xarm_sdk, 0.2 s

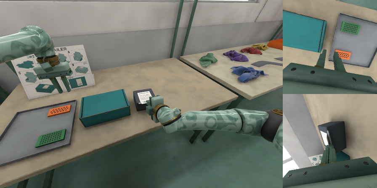R 576 -38 891, 84 32 -44, -43 -11 -89, 0. L 575 366 978, -12 -4 -99, -33 95 0, 24. Base. Head 0 41. Camera 192 1 1283, 76 0 -65, 0 -100 0
right.set_servo_cartesian([576.2, -38.1, 890.9, -116.4, 2.6, -70.7])
right.set_gripper_position(2)
left.set_servo_cartesian([575.4, 365.6, 977.8, 179.8, -7.5, -160.9])
left.set_gripper_position(186)
base.move(0.0, 0.0, 0.0)
head.move(0.1, 40.9)

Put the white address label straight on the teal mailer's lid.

right.set_servo_cartesian([576.3, -38.9, 889.3, -122.2, 3.0, -70.4])
right.set_gripper_position(0)
left.set_servo_cartesian([576.3, 365.3, 977.6, 179.8, -7.5, -160.9])
head.move(-0.1, 41.0)
